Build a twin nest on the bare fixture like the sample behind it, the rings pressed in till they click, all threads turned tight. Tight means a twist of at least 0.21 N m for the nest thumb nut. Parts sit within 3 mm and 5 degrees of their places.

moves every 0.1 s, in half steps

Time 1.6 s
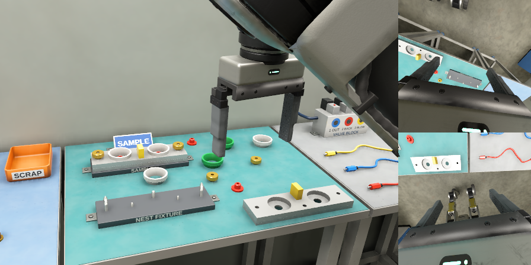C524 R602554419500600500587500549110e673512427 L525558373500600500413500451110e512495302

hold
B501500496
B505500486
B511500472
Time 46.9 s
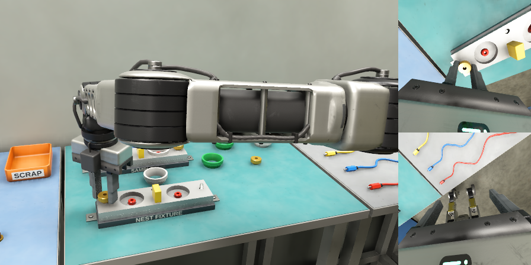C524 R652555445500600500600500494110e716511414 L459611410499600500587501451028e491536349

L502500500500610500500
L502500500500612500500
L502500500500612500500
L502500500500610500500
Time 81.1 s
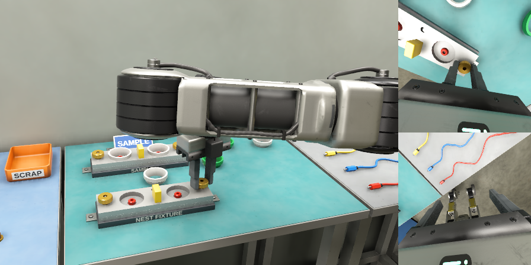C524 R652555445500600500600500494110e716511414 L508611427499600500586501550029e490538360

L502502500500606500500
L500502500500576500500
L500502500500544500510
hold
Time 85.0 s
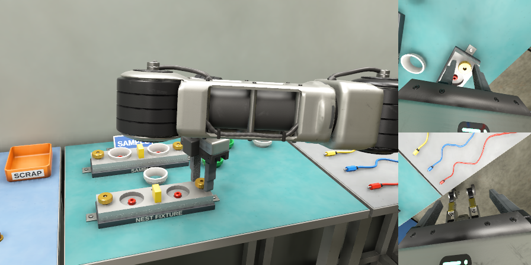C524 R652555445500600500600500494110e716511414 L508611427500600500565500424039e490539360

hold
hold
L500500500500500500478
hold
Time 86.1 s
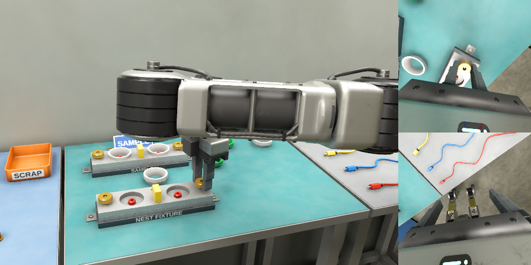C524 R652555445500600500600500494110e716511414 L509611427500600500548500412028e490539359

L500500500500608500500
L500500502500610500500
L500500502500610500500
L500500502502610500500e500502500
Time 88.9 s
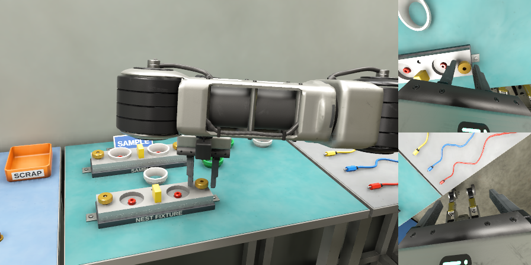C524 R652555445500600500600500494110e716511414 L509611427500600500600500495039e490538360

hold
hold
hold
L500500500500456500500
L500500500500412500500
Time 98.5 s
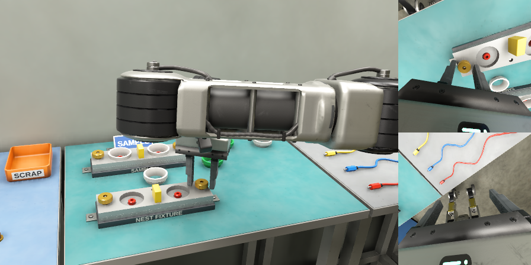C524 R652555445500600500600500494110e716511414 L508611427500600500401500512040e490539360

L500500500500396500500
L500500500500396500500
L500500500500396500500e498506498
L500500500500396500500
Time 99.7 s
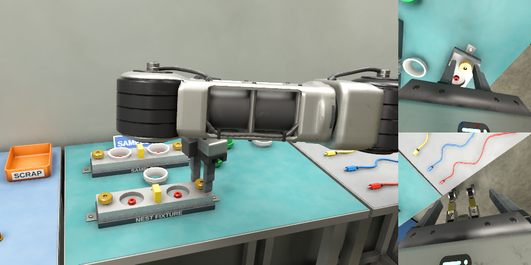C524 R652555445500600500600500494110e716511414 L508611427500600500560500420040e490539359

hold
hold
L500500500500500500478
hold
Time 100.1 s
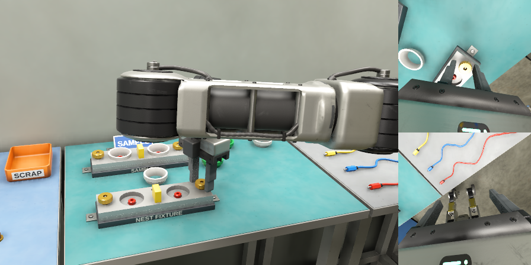C524 R652555445500600500600500494110e716511414 L508611427500600500568500426029e490539360

hold
hold
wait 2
L498500502500546500500
L498500502500594500500
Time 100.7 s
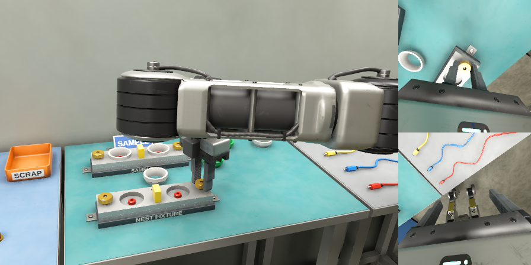C524 R652555445500600500600500494110e716511414 L509611427500600500557500418029e490539360

L498500502502610500500e500504500
L498500502502610500500
L498500502502612500500
L497500504502612500500
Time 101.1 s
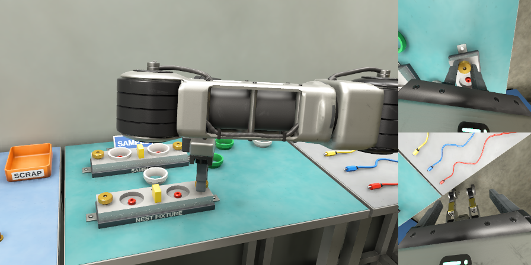C524 R652555445500600500600500494110e716511414 L509611427500600500479500402029e490539359

L497500504502612500500
L497500504502612500500e498506498
L499500504502610500500
L499500504502610500500
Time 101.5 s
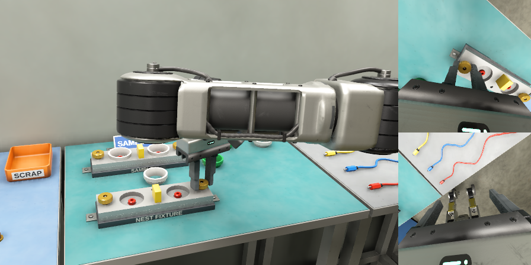C524 R652555445500600500600500494110e716511414 L508611427500600500414500449029e490539360

L499500504502612500500
L499500504500612500500
L499500504500612500500
L499500504502612498500
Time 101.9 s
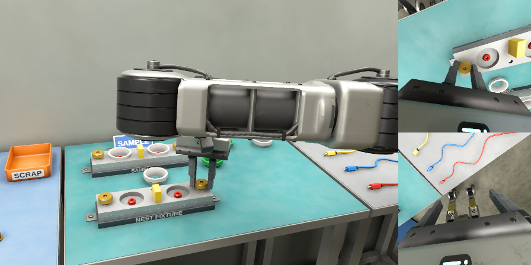C524 R652555445500600500600500494110e716511414 L508611427500600499404500530029e490539360

L499500504502612498500e500502500
L499500504500612500500
L499500504500612500500
L500500502500612500500
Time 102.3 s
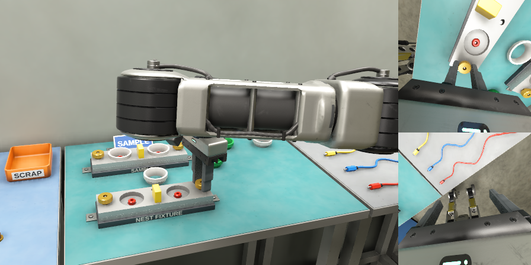C524 R652555445500600500600500494110e716511414 L508611427500600499458501591029e490538360

L500500502500612500500e500502502
L500500502500612500500
L500500502500612500500
L500500502500610500500
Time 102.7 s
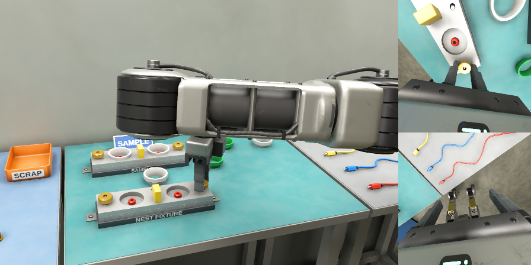C524 R652555445500600500600500494110e716511414 L508611427500600500539501592029e490538360

L500500502500610500500e500504502
L500500502500610500500
L500500502500610500500
L500500502500604500500
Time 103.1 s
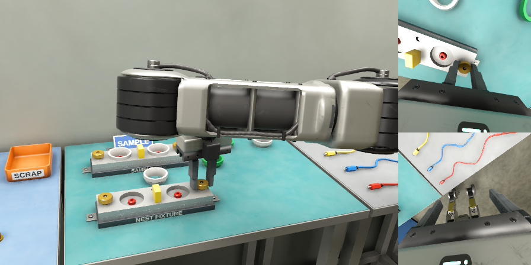C524 R652555445500600500600500494110e716511414 L508611427500600500594500533029e490538360

L500500502500576500500
L500500502500544500510
L500500502500518500500
L498500502500504500500
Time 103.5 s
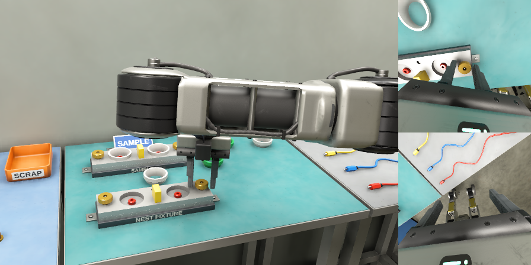C524 R652555445500600500600500494110e716511414 L508611427500600500600500495039e490538360

hold
L500500498
hold
hold
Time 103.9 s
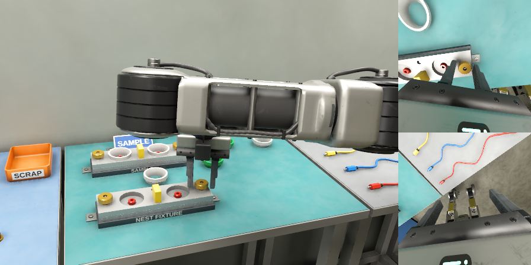C524 R652555445500600500600500494110e716511414 L508611427500600500600500495039e490538360

hold
L500500500500456500500e500506502
L500500500500410500500
L500500500500394500500
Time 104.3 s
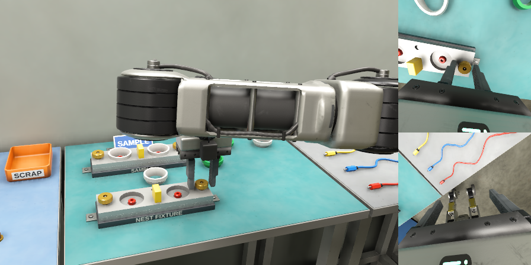C524 R652555445500600500600500494110e716511414 L508611427500600500593500537039e490539360

L500500500500394500500
L500500500500394500500
L500500500500394500500e500504502
L500500500500394500500
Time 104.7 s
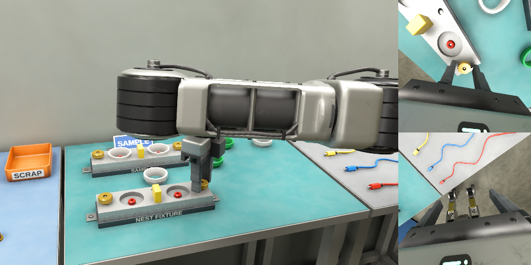C524 R652555445500600500600500494110e716511414 L508611427500600500538500593039e490538360

L500500500500392500500
L500500500500392500500
L500500500500394500500e498504498
L500500500500394500500
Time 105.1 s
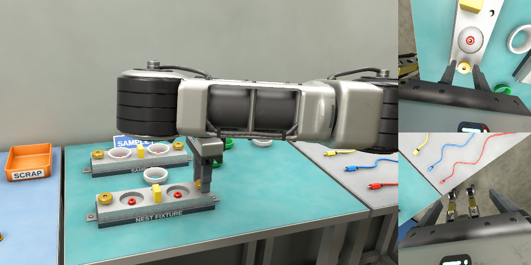C524 R652555445500600500600500494110e716511414 L508611427500600500459500591039e490539360

L500500500500394500500
L500500500500394500500
L500500500500394500500
L500500500500392498500
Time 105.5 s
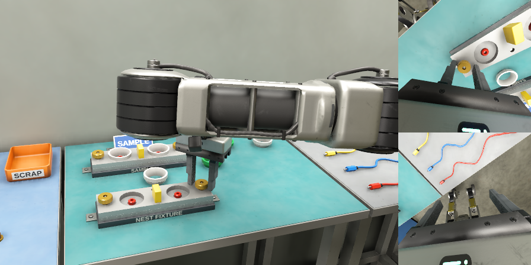C524 R652555445500600500600500494110e716511414 L508611427500600500406500534039e490538360

L500500500500392498500e499506496
L500500500500394500500
L502500502500394500500
L502500500500394500500
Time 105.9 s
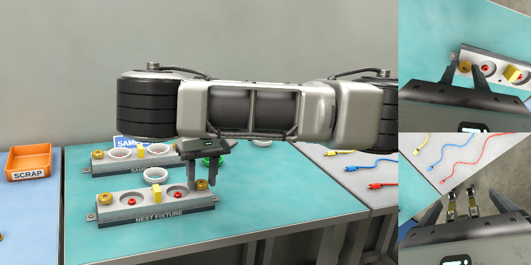C524 R652555445500600500600500494110e716511414 L508611427500600500411500455039e490539360

L500500500500394500500
L498500500500394500500
L500500500500400500500e498506498
L500500500500438500500
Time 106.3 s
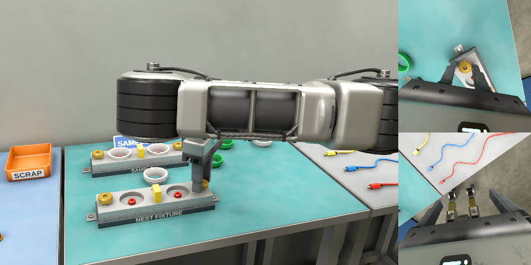C524 R652555445500600500600500494110e716511414 L508611427500600500464500407039e490539360

L500500500500478500500
hold
L500500500500500500478
hold
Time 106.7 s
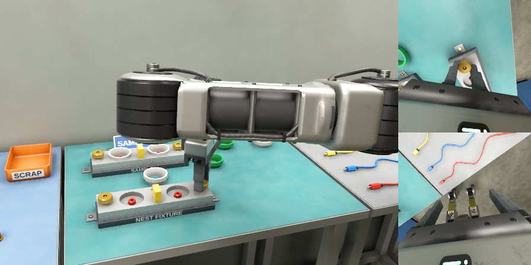C524 R652555445500600500600500494110e716511414 L508611427500600500469500405028e490539359

hold
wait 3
L500500502500542500500
L500500502500586500500
L500500502500600500500
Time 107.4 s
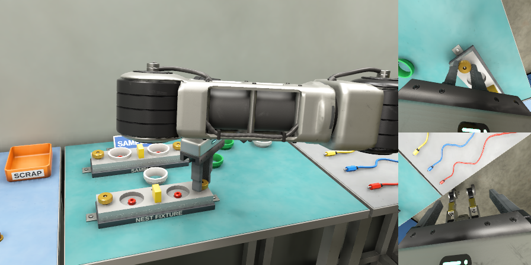C524 R652555445500600500600500494110e716511414 L508611427500600500441500419028e490539360

L500500502500600500500
L500500502500600500500
L500500502500602500500
L500500502500602500500e498502498
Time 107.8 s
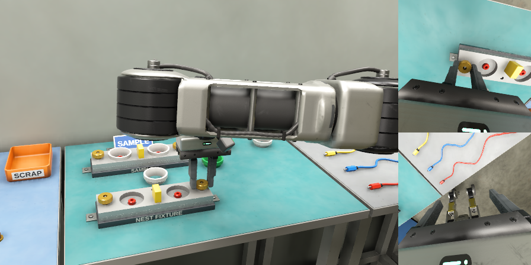C524 R652555445500600500600500494110e716511414 L508611427500600500402500483028e490538360

L500500500500600500500
L500500500500600500500
L498500500500600500500
L498500502500600500500
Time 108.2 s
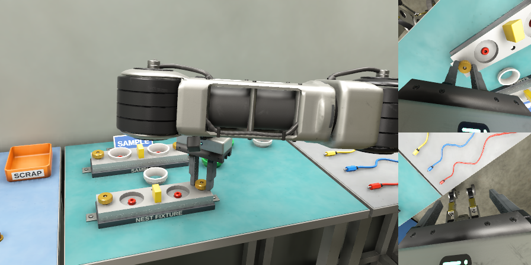C524 R652555445500600500600500494110e716511414 L509612427500600499417500555028e490538360

L498500502500600500500e498506500
L498500502500602500500
L498500502500602500500
L498500502500600500500
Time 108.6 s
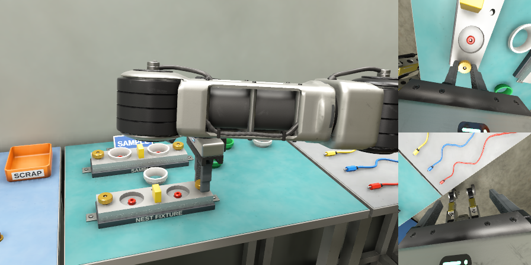C524 R652555445500600500600500494110e716511414 L509612427500600499478500598028e490539360

L498500502500598500500
L498500502500592500500
L497500504500582500500
L497500504500568500500
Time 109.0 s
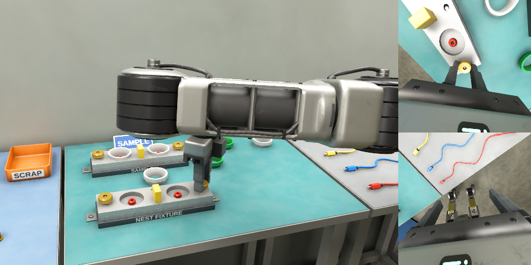C524 R652555445500600500600500494110e716511414 L509612427500600499545501589028e490538360

L497500504500558500500e498504498
L497500504502550500500
L500500502502542500500
L500500502502536500500
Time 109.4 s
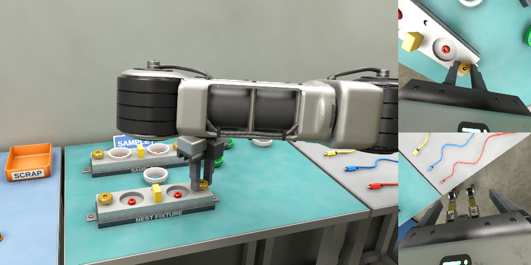C524 R652555445500600500600500494110e716511414 L508612427500600500573500568028e490539360

L500500502500530500500
L500500500500518500500
hold
hold
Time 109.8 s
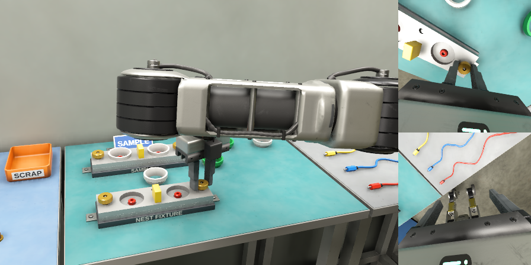C524 R652555445500600500600500494110e716511414 L508612427500600500581500559029e490538360

hold
hold
L502500498
hold
hold
L502500498500504500510
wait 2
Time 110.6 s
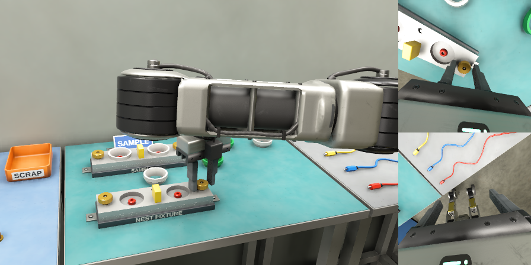C524 R652555445500600500600500494110e716511414 L509612427500600500582500557039e490538360

hold
hold
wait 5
L500482502
L501462504500500500540
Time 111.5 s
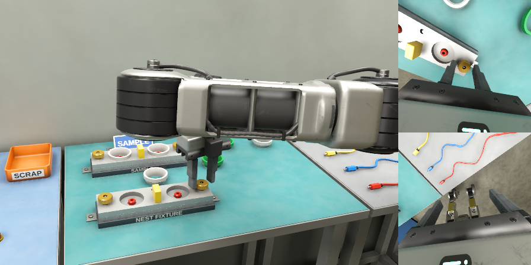C524 R652555445500600500600500494110e716511414 L508609427500600500582500557039e490538360

L514454521500500500540
L526456544500500500539
L538474566
L547494582
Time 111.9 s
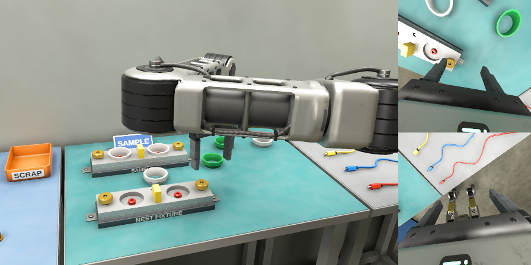C524 R652555445500600500600500494110e716511414 L515602438500600500582500557080e489540368

L553502587
L553502585
L553502587e526512599
L551502587
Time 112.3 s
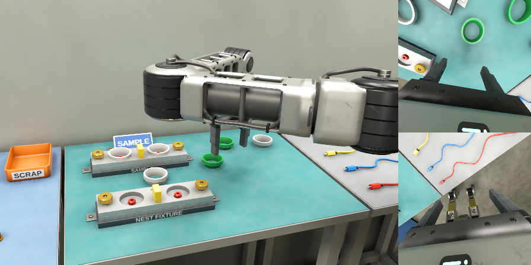C524 R652554445500600500600500494110e716511414 L527602458500600500582500557080e494544391

L551502587
L553504585500500500500
L553502585
L551502587
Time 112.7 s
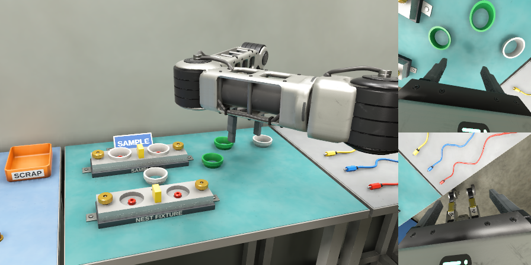C524 R652555445500600500600500494110e716511414 L538603477500600499582501557080e504547410

L551502587
L551502587
L551502587e584494571
L549506583
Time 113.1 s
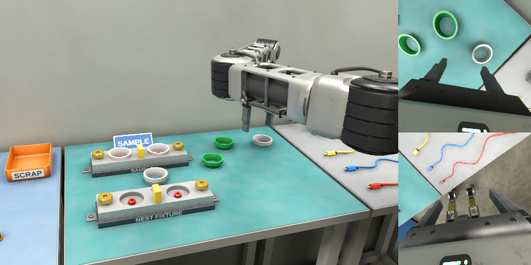C524 R652555445500600500600500494110e716511414 L550603495500600499582501557080e521547427

L540522569
L529540550
L513542527
L502532511
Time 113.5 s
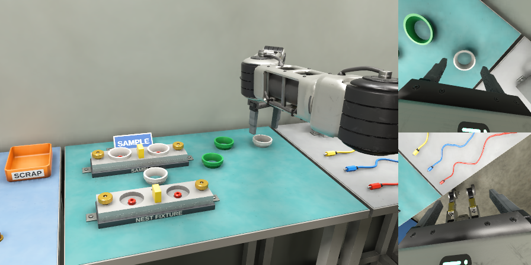C524 R652555445500600500600500494110e716511414 L555611504500600499582501557080e537550435

L498520502
L500510500
L500504500
hold
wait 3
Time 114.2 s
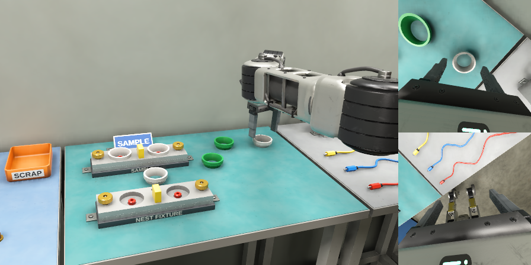C524 R652555445500600500600500494110e716511414 L555613505500600500582500557080e537551435

L498512500
L498524498
L500528498
L500522500
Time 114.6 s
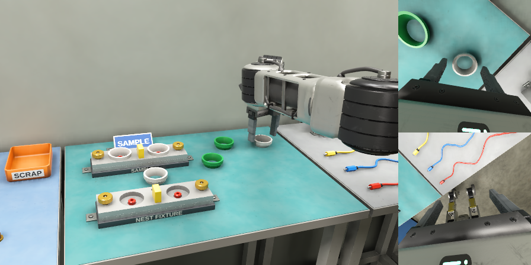C524 R652555445500600500600500494110e716511414 L555617504500600500582500557080e538553435

L500514498
hold
hold
L500498502500500500460
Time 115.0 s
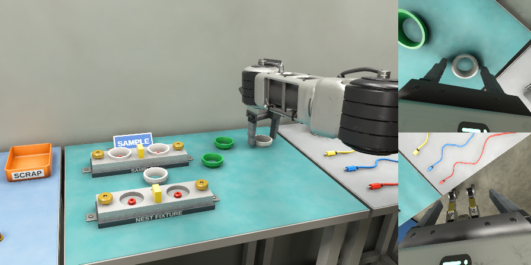C524 R652555445500600500600500494110e716511414 L555619504500600500582500557080e538554435

hold
L500500500
hold
hold
hold
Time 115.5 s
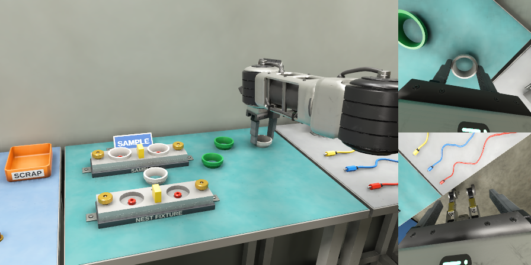C524 R652555445500600500600500494110e716511414 L555618504500600500582500557058e538554435

L500480500
L500458500
L500434500
L497422493500496500500
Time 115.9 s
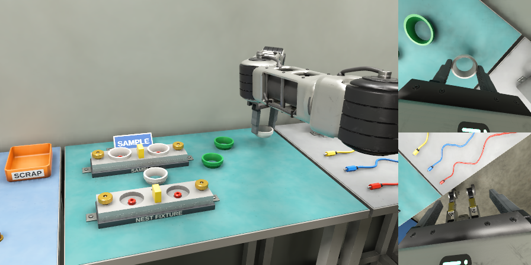C524 R652555445500600500600500494110e716511414 L555608504500600500582500557058e536551435

L481430472500490500500e450462482
L461450448500484500500e422476461
Re502502502 L445476426498478500500e407492444
L438494417498474500500
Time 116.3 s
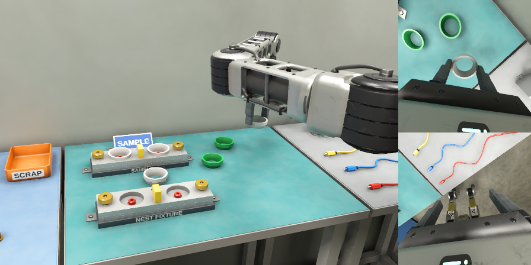C524 R652555445500600500600500494110e716511414 L546599492499600500573500568058e521545427

L437504413498472500500
L438504411498472498500
L436504410498472498500
L435504412498472500500
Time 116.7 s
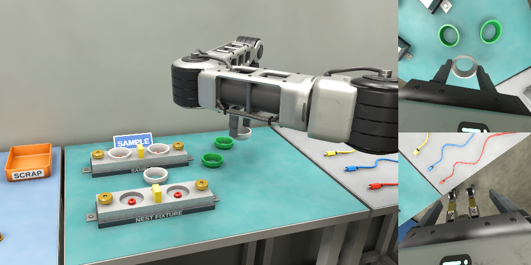C524 R652555445500600500600500494110e716512414 L532599472500600500557500582058e503546409

L437504413498472500500
L437504413500472500500
L435502412500474500500
L435502412498474500500
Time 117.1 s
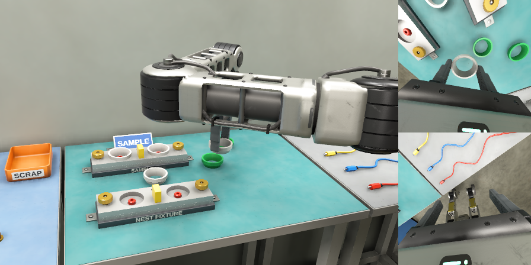C524 R652555445500600500600500494110e716512414 L518600453500600500539500592058e493544388

L437502413498472500500
L439502415498472500500
L437502415500472500500
L437504415500474500500e500484404
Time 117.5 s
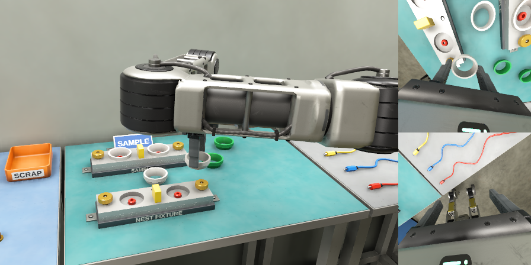C524 R652555445500600500600500494110e716512414 L504600434500600500518500598058e489539367

L444512422498476500500e505492418
L453520436498480500500
L473526460500488502500
L489528484
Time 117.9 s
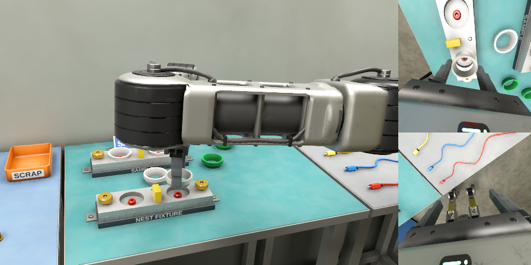C524 R652555445500600500600500494110e716512414 L496605423500600500506500600058e491537352

L496520497
L498512502
hold
hold
L500500500
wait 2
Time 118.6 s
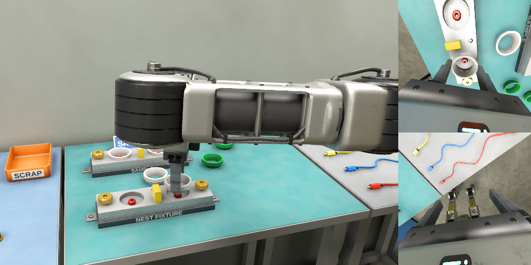C524 R652555445500600500600500494110e716512414 L495607423500600500506500600058e491537352

L502510500
L502520500
L500524502
L500522500
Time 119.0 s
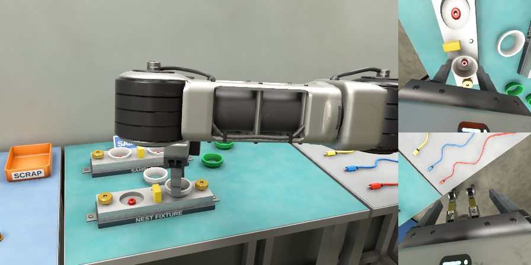C524 R652555445500600500600500494110e716512414 L495611423500600500506500600058e490537353

L500518500
L500514500
L500516500
L500522500
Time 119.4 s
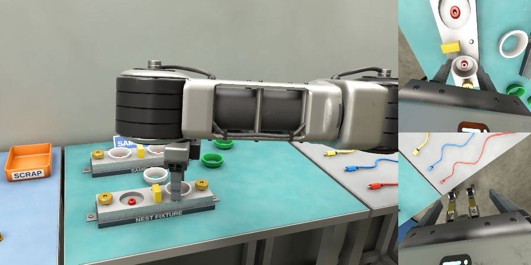C524 R652555445500600500600500494110e716512414 L495613423499600500506500600058e490537354

L500524500
L500528500
L500530500
hold
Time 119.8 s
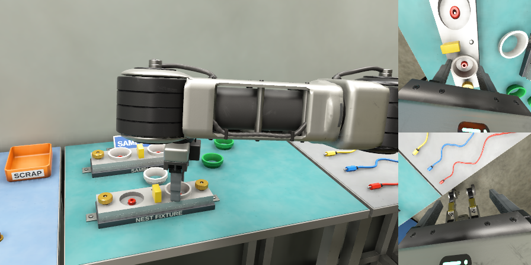C524 R652555445500600500600500494110e716512414 L495613423499600500507500600058e490537354

hold
L500520500
L500512500
L502504500
L502498500
